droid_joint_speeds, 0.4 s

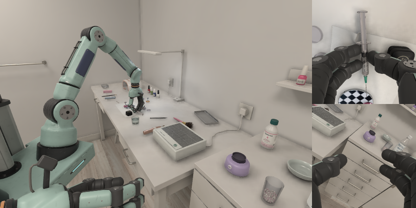R joints 2 8 -5 139 88 51 -104, 539 -86 978, 58 76 -30, 79 -44 42, 60, tips 0 -42 177, 15 40 178, -15 40 178. L joints 68 14 -2 104 -23 52 -16, 221 721 774, 0 0 -100, -47 -88 0, 7, tips 0 16 176, 15 -13 178, -15 -14 178. Torso joints 355. Camera 673 -307 1273, -26 89 -38, 96 28 0

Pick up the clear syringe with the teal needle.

[0.00, 0.00, 0.00, 0.00, 0.00, 0.00, 0.00, 0.60, 0.000, 0.000, 0.000, 0.000, 0.000, 0.000, 0.000, 0.000, 0.000, -0.03, -0.14, -0.01, -0.08, -0.06, 0.27, -0.09, 1.00, 0.000, 0.000, 0.000, 0.000, 0.000, 0.000, 0.000, 0.000, 0.000, 0.000]
